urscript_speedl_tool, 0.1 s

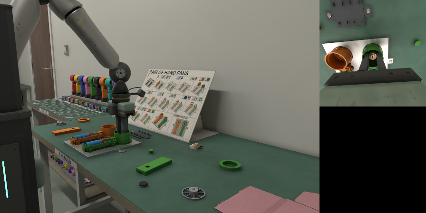R -141 262 898, 0 100 0, 65 0 -76, 21. Base. Camera 304, 0 18 98, 100 1 0

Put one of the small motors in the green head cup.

speedl(in_tool([-0.002, -0.002, 0.020, 0.00, 0.00, 0.00]), a=5)
rq_move(254)
set_base([0.000, 0.000, 0.00])
